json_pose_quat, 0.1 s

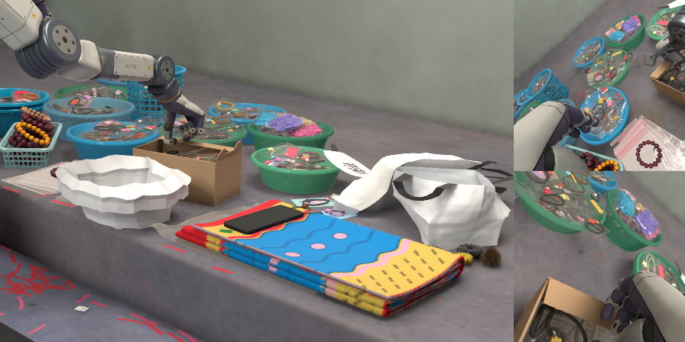R 714 -236 105, 0 0 -100, 100 4 0, 13, tips 18 27 106, 17 67 107, 6 43 74, -10 40 66, -22 39 59. L 451 -9 360, 0 0 -100, -100 0 0, 96, tips 15 12 123, 21 -106 124, 4 -106 125, -13 -107 122, -28 -104 102. Camera -678 -1662 620, 73 62 -28, 66 -75 4
{"right": {"position": [0.714, -0.236, 0.105], "rotation": [0.001, 0.693, 0.721, 0.001], "gripper": 0.013, "thumb": [0.018, 0.027, 0.106], "index": [0.017, 0.067, 0.107], "middle": [0.006, 0.043, 0.074], "ring": [-0.010, 0.040, 0.066], "little": [-0.022, 0.039, 0.059]}, "left": {"position": [0.451, -0.009, 0.360], "rotation": [0.000, -0.707, 0.707, 0.000], "gripper": 0.096, "thumb": [0.015, 0.012, 0.123], "index": [0.021, -0.106, 0.124], "middle": [0.004, -0.106, 0.125], "ring": [-0.013, -0.107, 0.122], "little": [-0.028, -0.104, 0.102]}}

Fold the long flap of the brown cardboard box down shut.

{"right": {"position": [0.713, -0.236, 0.120], "rotation": [0.000, 0.693, 0.721, -0.001], "gripper": 0.021, "thumb": [0.017, 0.017, 0.107], "index": [0.016, 0.078, 0.108], "ring": [-0.010, 0.041, 0.066], "little": [-0.021, 0.039, 0.059]}}
